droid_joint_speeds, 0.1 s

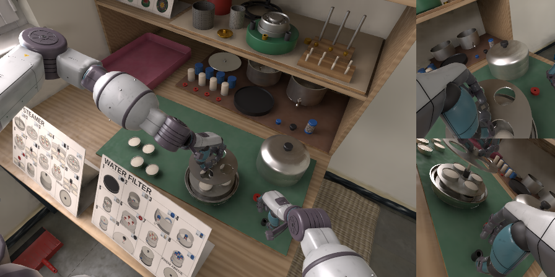R joints 78 71 -79 111 77 -37 -7, 620 -299 73, -1 1 -100, 69 72 0, 38, tips 21 29 153, 34 87 154, 9 87 155. L joints 110 35 -108 119 38 -61 101, 644 -48 163, -1 -23 -97, -99 10 -1, 8, tips 24 -38 133, 27 -75 135, 8 -56 79. Torso joints 482. Base. Camera 201 -303 926, 53 34 -77, 58 -82 3

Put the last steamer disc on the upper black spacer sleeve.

[0.00, 0.00, 0.00, 0.01, -0.01, 0.00, 0.01, 0.68, 0.000, 0.000, 0.000, 0.000, 0.000, 0.000, 0.000, 0.000, 0.000, -0.05, 0.08, -0.04, 0.02, -0.26, 0.15, -0.09, 1.00, 0.000, 0.000, 0.000, 0.000, 0.000, 0.000, 0.000, 0.000, 0.000, 0.000, 0.000, 0.000, 0.00]
